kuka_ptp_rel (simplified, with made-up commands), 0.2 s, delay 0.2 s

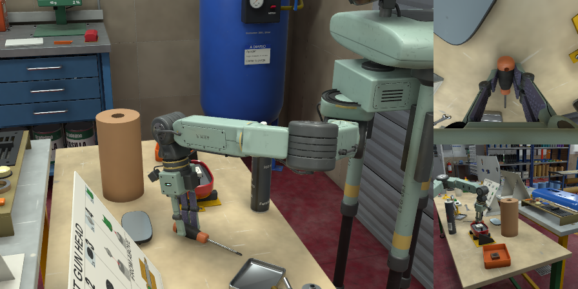R joints -58 107 93 114 77 93 -11, 651 55 29, -10 20 -98, -69 -72 -8, 30. Torso joints 621. Base. Camera 805 1086 690, -20 -90 -39, -98 21 1

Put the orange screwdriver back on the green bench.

PTP_REL {A1 0.09, A2 -0.06, A3 0.16, A4 -0.01, A5 0.12, A6 -0.04, A7 -0.03}
GRIP(47.0)
